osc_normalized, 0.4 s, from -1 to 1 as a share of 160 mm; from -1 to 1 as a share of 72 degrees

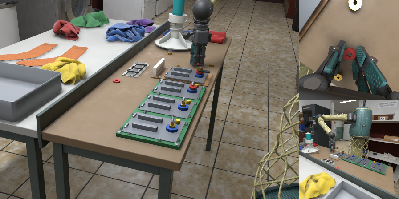R 397 -486 24, -1 1 -100, -12 -99 0, 26. Camera 1073 864 515, -29 -86 -42, -95 30 5

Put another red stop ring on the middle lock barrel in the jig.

[0.082, 0.142, 0.348, 0.002, -0.001, -0.040, 1.00]
